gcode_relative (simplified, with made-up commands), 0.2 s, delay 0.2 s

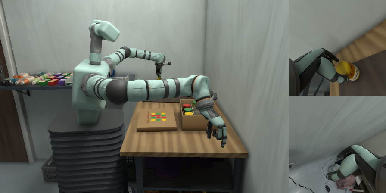R 531 -584 143, 0 0 -100, 33 -94 -1, 38, tips 12 5 104, 13 73 105, 5 37 62. L 493 621 97, 0 0 -100, 13 -99 0, 33, tips 13 -8 105, 13 -69 105, 5 -36 62. Base. Camera 245 -1281 546, 6 95 -31, 100 -8 -4

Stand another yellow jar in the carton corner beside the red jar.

T1 G91 G1 X0.0 Y0.0 Z0.0 A0.0 B0.0 C0.0 S38.5
T2 G91 G1 X0.0 Y0.1 Z-1.2 A0.0 B0.0 C0.0 S24.5
T2 M100 (thumb) 0.1 -3.3 0.0
T2 M100 (index) -0.5 -1.9 0.0
